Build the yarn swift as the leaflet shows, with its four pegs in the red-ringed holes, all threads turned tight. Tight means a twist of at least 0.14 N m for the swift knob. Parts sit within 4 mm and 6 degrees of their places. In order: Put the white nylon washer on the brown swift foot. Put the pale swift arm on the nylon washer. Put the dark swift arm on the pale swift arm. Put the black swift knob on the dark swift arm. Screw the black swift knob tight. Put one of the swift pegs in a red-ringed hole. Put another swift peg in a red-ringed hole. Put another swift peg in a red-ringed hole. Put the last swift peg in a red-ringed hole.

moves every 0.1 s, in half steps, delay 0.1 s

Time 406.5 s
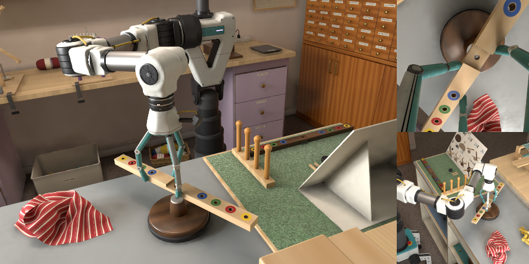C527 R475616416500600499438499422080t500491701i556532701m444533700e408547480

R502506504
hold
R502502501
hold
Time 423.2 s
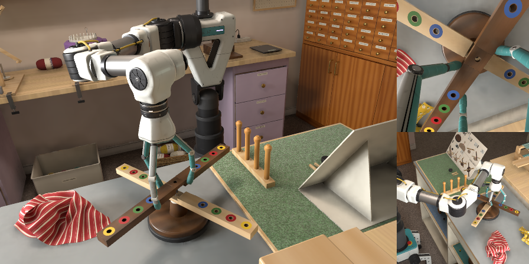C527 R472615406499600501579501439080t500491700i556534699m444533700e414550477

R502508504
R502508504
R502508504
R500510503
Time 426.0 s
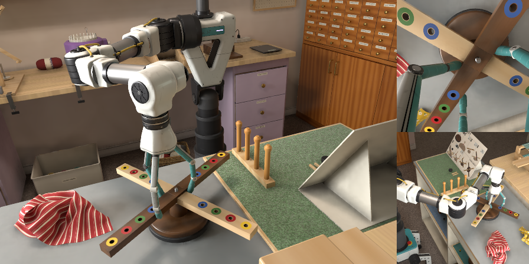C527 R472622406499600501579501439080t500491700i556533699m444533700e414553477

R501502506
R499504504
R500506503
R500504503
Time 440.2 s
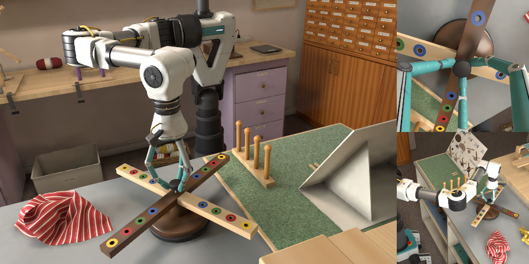C527 R478616410500600500436500577026t500479698i517509698m484509698e415540477

hold
R502496501
R502498501
hold
R503498503
Ri478484490m520482490
hold
R502498504
hold
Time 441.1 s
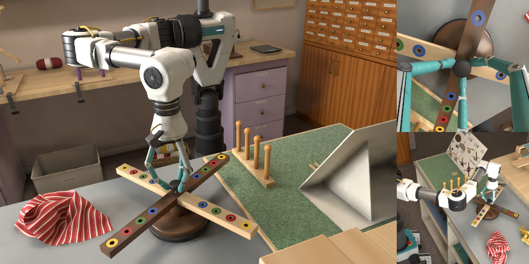C527 R478616410500600500436500577026t500479698i517509698m483508698e415540477

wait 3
R502498501
hold
R502500501
R503502503500498500500
R503504503
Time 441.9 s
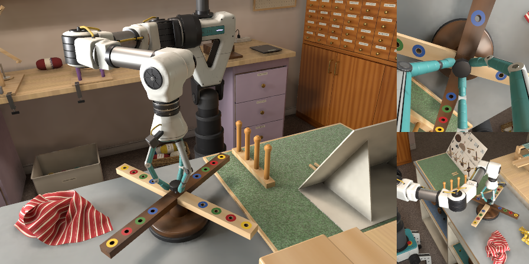C527 R478616410500600500436500577026t500479698i517509698m483508698e415540477

Rt500520494i479483491m521483491
R502500501500500500500
hold
hold
R503498503500548500500
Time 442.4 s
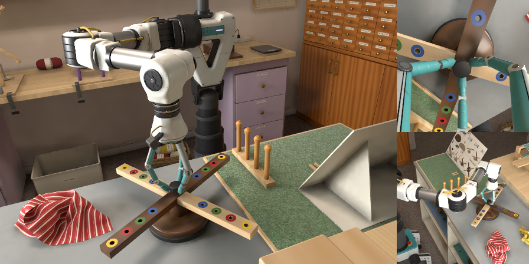C527 R478617410500600500436500576026t500479698i517509698m483508699e415540476

R503498503500598500500
R504498501500636500500e505498497
R504498501499652502500
R504498501499658502500
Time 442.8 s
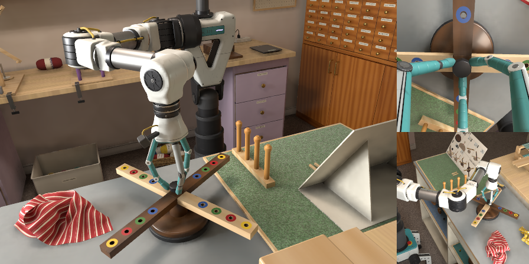C527 R479617410500600501479499598026t500479698i517509699m484509699e415540476

R504498501499662502500e504496498
R503498500499662502500m519481490
R503498500500662500500e503492500
R501498498498662499500
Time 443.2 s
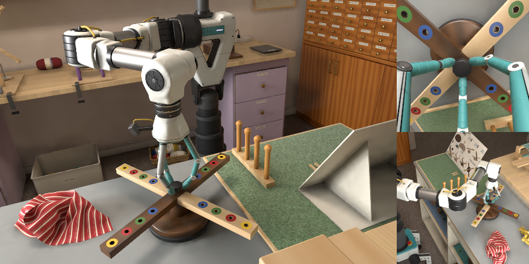C527 R479617410500600500552500585026t500479698i518508699m484509699e416540476

R501498498497662500500i477485490m519481491
R500498500499662502500e504496498
R500498500500662500500
R500498500500664500500
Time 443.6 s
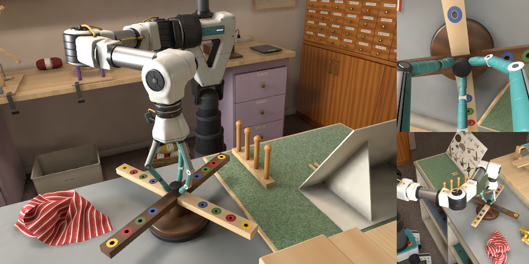C527 R479617409500600500599500514026t500479698i518508699m484508699e416539476

R497498500500662500500e504492498
R499498502499662502500
R499498502499656502500
R499498502499628502500
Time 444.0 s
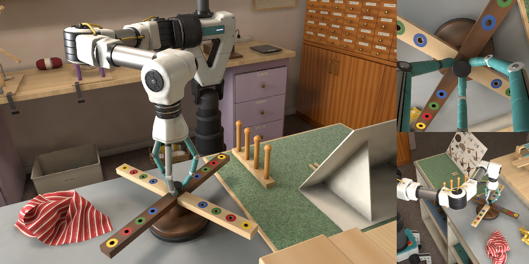C527 R479617409500600500573500432026t500478699i517508698m484508699e416537476

R499498502500596500500
R500498503500572500500e499500502
R499498504500560500500
R499498504500556500500
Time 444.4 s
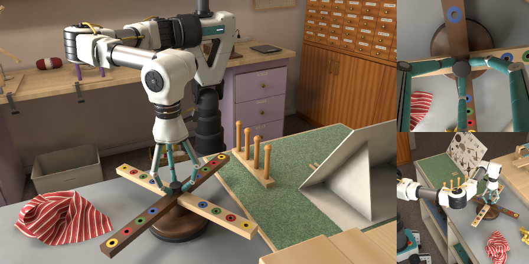C527 R479617409500600500517500401026t500478699i517508698m484508699e416537476

R500498503500554500500
R500498503500552500500
R500498503500552500500e499498502
R502498504500552500500
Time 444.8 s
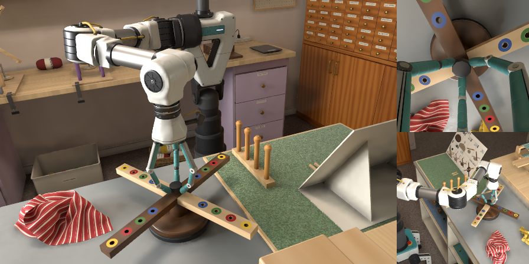C527 R479617409500600501491501400026t500478699i517508698m484508699e416537476

R502498504499554502500
R502498504499554502500
R502498504499558502500
R501498506500584500500e499496502
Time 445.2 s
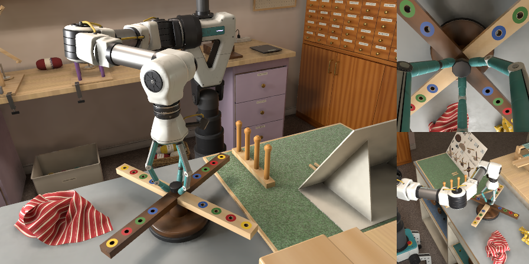C527 R479617409500600500462500407026t500479699i517508698m484508699e416536476

R501498506500616500500
R501498506500642500500e503490500
R501498506499654502500
R502498504499658502500
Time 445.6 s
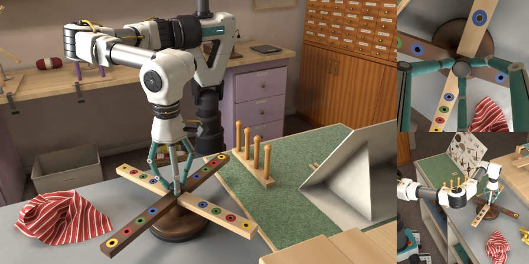C527 R478618409500600501413500450026t500479699i517508698m484508699e416535477

R503498505499652502500i479485491m519481491e500494500
R502498504498612499500
hold
R503498503500528500500
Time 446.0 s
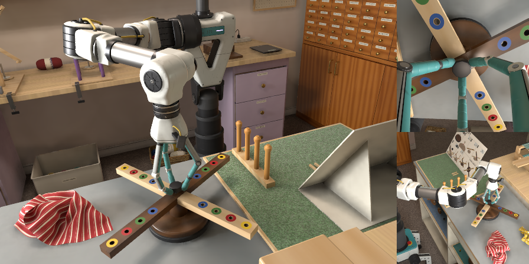C527 R478618409500600500401500517026t500479698i517508698m483508699e416534477

hold
hold
hold
R503498503500498500500t500515496i484488494m515486494
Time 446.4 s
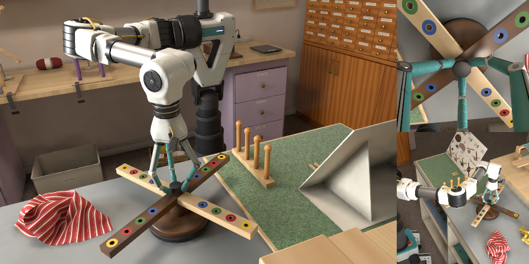C527 R478618409500600501404500529026t500479698i517509698m483508699e416534477

R503498503500496500500t500505498i494496498m505495498
R503498503500486500500t500499500i501500500m499500500
R503498503500472500500t500499500i501500500m499500500
R503498503500434500500t500498500i501500500m499501500
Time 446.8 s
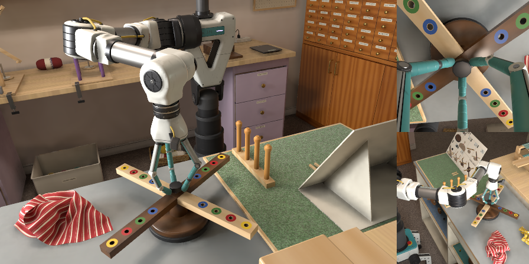C527 R478618409500600501403500525030t500477698i518510699m482509699e416534477

R502498501498396499500t500498500i502500500m498501500e497508500
R502498501498368499500t500496500i503501500m497502500
R502498501500356500500t500498500
R502498501500350500500e501506498
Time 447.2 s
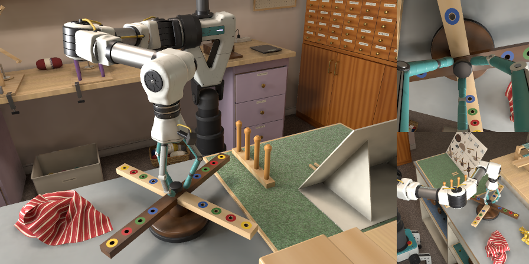C527 R479618409500600500408500462037t500474699i522511699m479511699e416535477

R502498501500348500500i502502500m497502500
R500496503500348500500t500499501
R502496504500348500500i502502500m498502500
R502498504500348500500e503506497
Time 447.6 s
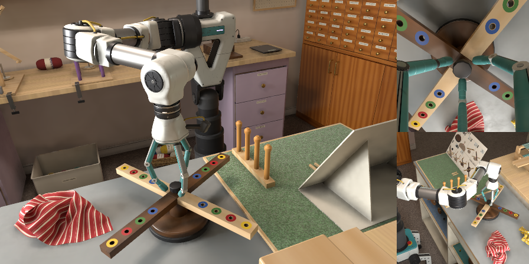C527 R479618409500600500456500410041t500473699i523513699m476513699e416536476

R502498504500348500500t500499500m500501500
R502496504500346500500
R500496503500346500500
R500498503500346500500e503508497
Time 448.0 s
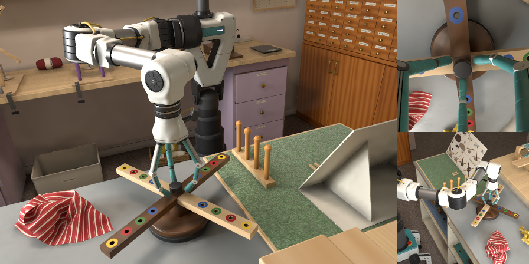C527 R479618409500600500537500407043t500472699i524513699m476514699e416537477

R502498501500348500500
R503496503500348500500
R502498504502348501500e505506497
R500498503502348501500
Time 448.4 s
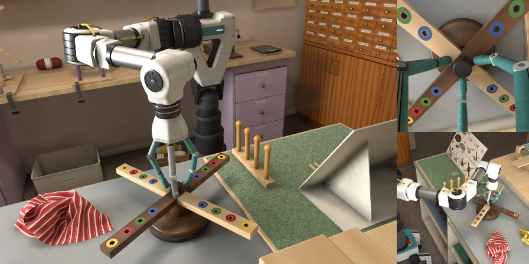C527 R479618409500600500597500476043t500472699i524513699m476514699e416539476

R500496503500346500500
R502496504500346500500e501504498
R500498503500346500500
R503498503500348500500
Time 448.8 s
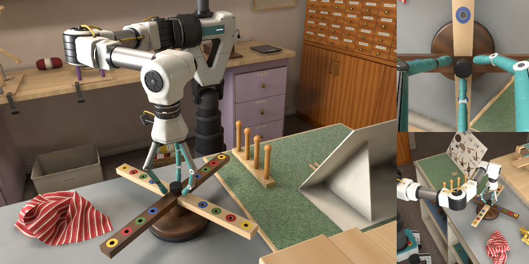C527 R479618409500600500588500547043t500472699i524513699m476514699e416539476

R503496503500348500500
R502496504500348500500e501506498
R500496503500354500500
R500496503500394500500
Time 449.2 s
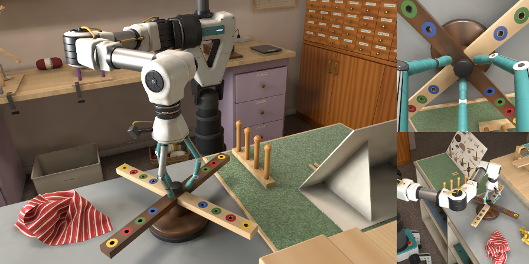C527 R479618409500600500525500597043t500472699i524513699m476514699e416540476

R500498503500438500500
hold
hold
hold
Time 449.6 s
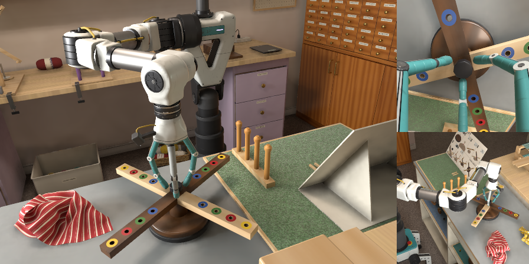C527 R479618409500600500489500599043t500472699i524513699m476514699e416540476

hold
R503496503500502500500t500502500i498500500m502499500
R502496504500504500500t500508500i493497500m507496500
R502496504500510500500t500512500i490495500m510495500
R500496503500520500500t500503499i497498499m504498499
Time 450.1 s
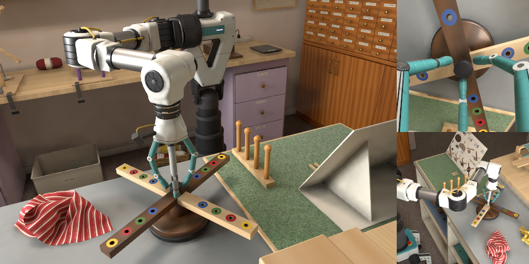C527 R479618409500600500489500599034t500477699i520512699m480511699e416540476

R500498503500558500500t500508497i490494497m511494496e500500500
R500498503500600500500t500514495i482489493m518489493
R500496503499630502500t500518494i478488492m521487491e504492498
R500496503499646502500m521487492
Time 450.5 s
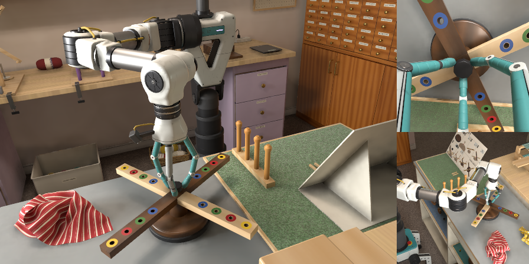C527 R479618409500600501523500597027t500480698i518510699m483510699e416540476

R500496503499650502500i478488492
R502496504500654500500t500518495i477487491m523486491e504496498
R502496504500654500500t500518494i476486490m524486490
R502496504500654500500
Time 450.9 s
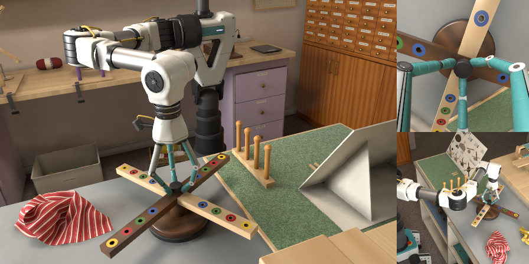C527 R479618409500600501587500549026t500481698i517510698m483509699e416539476

R502496504499654502500e504496498
R502496504499654502500
R502496504499654502500
R502496504499654502500e504492498
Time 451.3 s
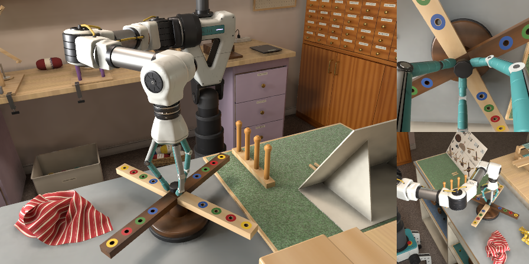C527 R479618409500600500595500468026t500480698i517510698m483509699e416538476

R503496503500654500500
R503496503500654500500
R503496503500654500500e504494498
R503496503499654502500
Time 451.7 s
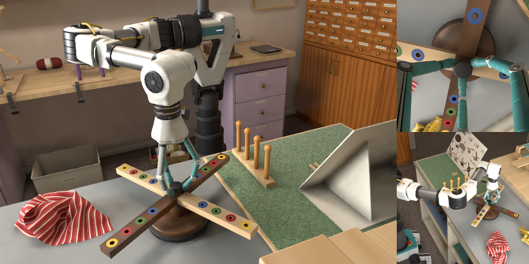C527 R479618409500600501539501408026t500480698i517510698m483509699e416537476

R503496503499654502500
R503496503499654502500e499498502
R502496501497654500500
R502496501497656500500e499494502
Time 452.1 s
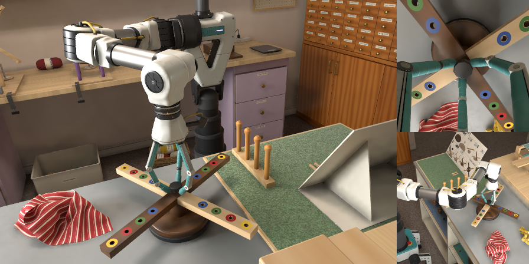C527 R479618409500600501457500410026t500480698i517510698m483509699e416536476

R502496501499656502500
R502496501500654500500e502492501
R502496501500654500500m525488490
R502496501500646500500
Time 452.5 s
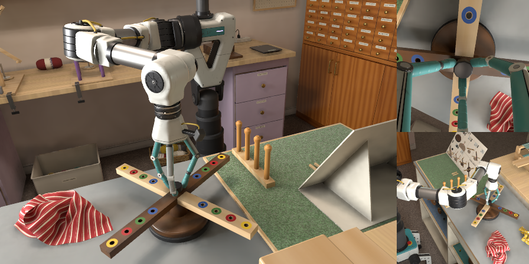C527 R479618409500600501404500472026t500481698i517510698m483509699e416535476

R502496501499608502500e504496498
hold
hold
R499496502498510499500
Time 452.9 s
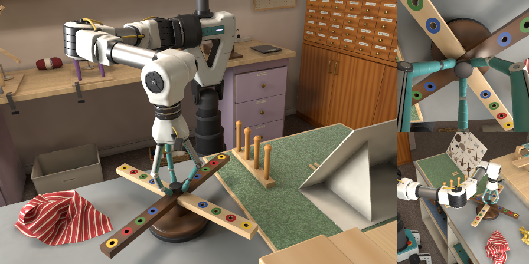C527 R479618409500600501404499527026t500481698i517510698m483510699e417534476

hold
hold
hold
R502496501500498500500t500513496i482489493m519490493
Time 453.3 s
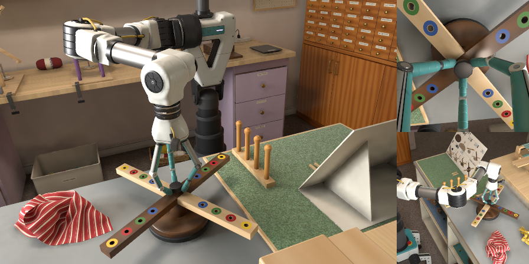C527 R479618409500600500404500530026t500481698i517510698m483510699e416534477

R502496501500496500500t500504499i494496498m506497498
R502496501500486500500t500499500i501500500m499500500
R500496503500472500500t500499500i501500500m499500500
R500496503500434500500t500498500i502500500m499501500
R500498503500396500500t500498500i502501500m499501500e501504498
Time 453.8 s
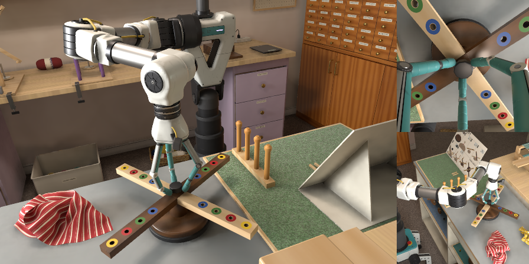C527 R479618409500600500401500516031t500479698i519511699m480510699e416535477

R500498503500368500500t500496500i504502500m498503500
R500498503500354500500t500498500i503501500
R500498503500350500500t500497500i502501500m497502500
R500496503500348500500t500498501i502501501e501506498
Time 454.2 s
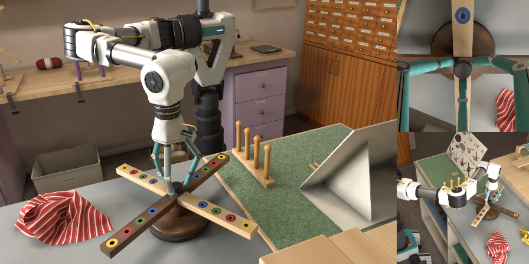C527 R479618409500600500412500453037t500476698i522513699m478513699e416535476

R500496503500346500500t500497501m498501500
R502496504500346500500
R502498504500346500500
R500498503500348500500e503506497
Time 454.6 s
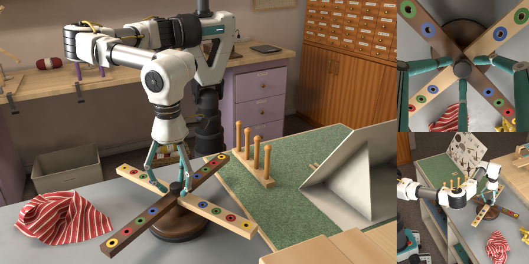C527 R479618409500600500486500401042t500473699i524514700m476514699e416537476

R500498503500348500500
R503496503500346500500
R503496503500346500500
R500498503500346500500e503506497
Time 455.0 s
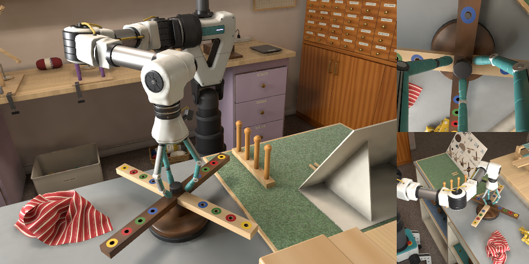C527 R479618409500600500556500417042t500473699i524514700m476514699e416537476

R500498503500348500500
R500496503500348500500
R502496504500346500500
R500496503500346500500e503508497
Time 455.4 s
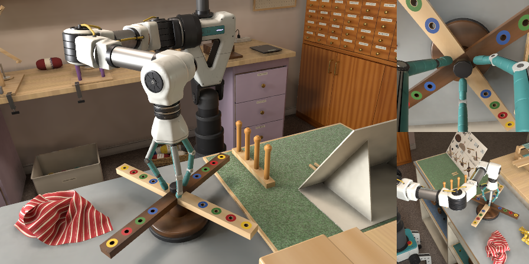C527 R479618409500600500600500497042t500473699i524514700m476514699e415539476

R502496504500346500500
R502498504500348500500e501502498
R502498504500348500500
R502498501500346500500
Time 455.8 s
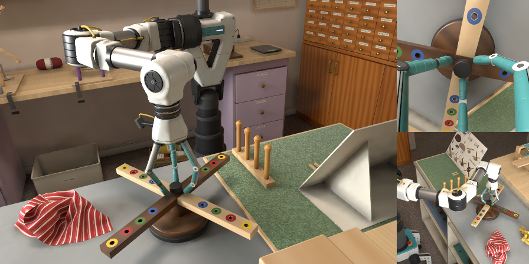C527 R479618409500600500569500572042t500473699i524514700m476514699e415540476

R502496501500346500500e505504497
R500496503500354500500
R502496504500394500500
R502498504500438500500
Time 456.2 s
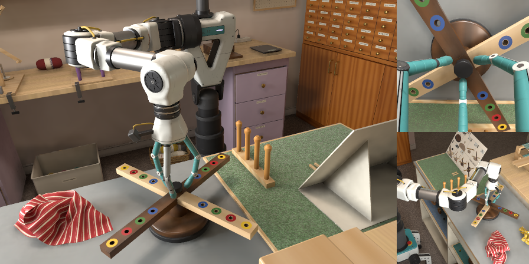C527 R479618409500600501499499600042t500473699i524514700m476514699e415540476

R502498501
hold
hold
hold
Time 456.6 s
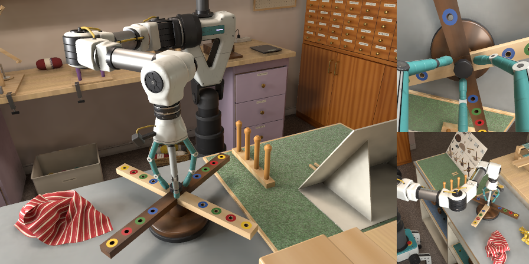C527 R479618409500600501487499599042t500473699i524514700m476514699e416540476

Rt500502500i497498500m502499500
R500498503500504500500t500508500i493496500m507496500
R502496504500510500500t500503500i499499500m501499500
R500496503500522500500t500506499i492495498m508496498
R502496504499558502500t500511496i484491494m515491495
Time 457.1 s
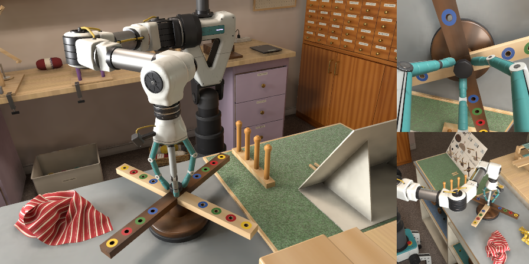C527 R479618409500600501492499600033t500478699i520511699m480512699e416540476

R500498503499600502500t500520493i473485489m526485490e500500500
R502498501499630502500t500516495i478488492m521487493
R502496501500646500500i478488492e504492498
R502496501500652500500m519486492
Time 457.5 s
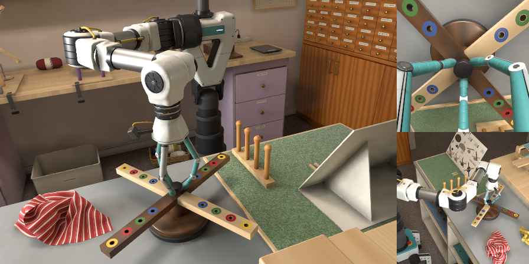C527 R479618409500600500550500587027t500481698i518510699m484511698e416540476

R500496503499654502500t500516495i477488491m520485491
R500498503499654502500t500518494i474486489m522483490e499498502
R500496503499654502500i474486490
R500496503500654500500e504492498
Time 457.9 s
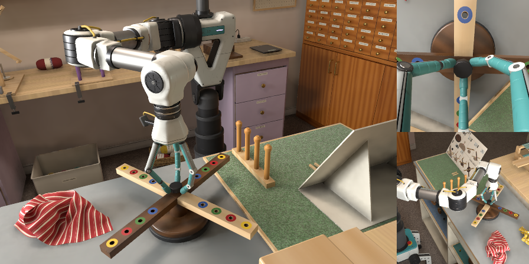C527 R479618409500600500598500520026t500481698i518510699m484511698e416539476

R500496503500654500500
R500496503499654502500
R500496503499656502500e504494498
R500496503499656502500
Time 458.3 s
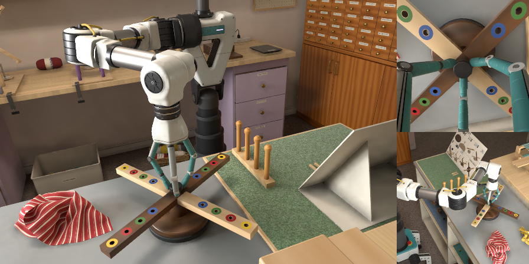C527 R479618409500600500586500449026t500481698i517510699m484511698e416538476

R500496503500650500500
R500496503500624500500
R500496503500594500500
R500496503500570500500i475487490m521483490e504494498
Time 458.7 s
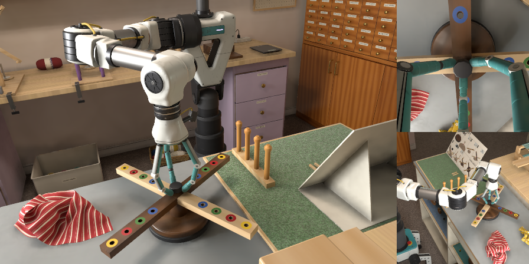C527 R479618409500600500527500404026t500481698i517510699m484511698e416538476

R500496503499558502500
R502496504499552502500
R502496504500550500500
R500496503500550500500
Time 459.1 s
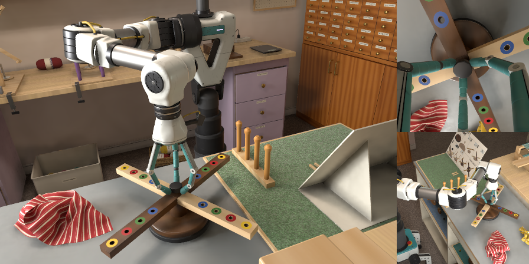C527 R479618409500600500494500400026t500481698i517510699m483510698e416537476

R500496503500552500500
R500496503500552500500
R500496503500552500500
R500496503500550500500
